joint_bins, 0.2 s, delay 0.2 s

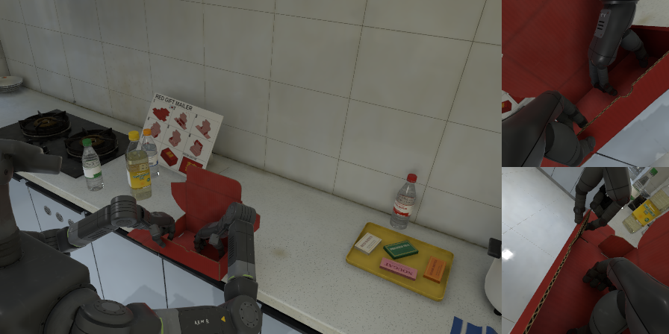R joints 62 25 -43 77 80 -84 -51, 552 -100 817, 1 1 -100, 7 100 1, 73, tips 13 1 124, 21 89 125, 4 89 125, -12 90 122, -28 92 108. L joints 51 14 -49 115 16 -101 46, 487 23 856, 8 -1 -100, -98 17 -8, 0, tips 15 -36 123, 17 -55 123, 7 -44 64, -10 -41 57, -22 -41 52. Torso joints 218. Base. Camera -220 -642 1702, 76 40 -51, 49 -87 4

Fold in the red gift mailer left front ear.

128 128 128 128 128 128 128 153 128 129 127 128 128 128 128 128 128 128 128 128 128 128 128 129 128 129 125 129 130 127 0 127 131 128 129 127 128 128 129 129 129 128 129 128 129 129 128 128 128 128
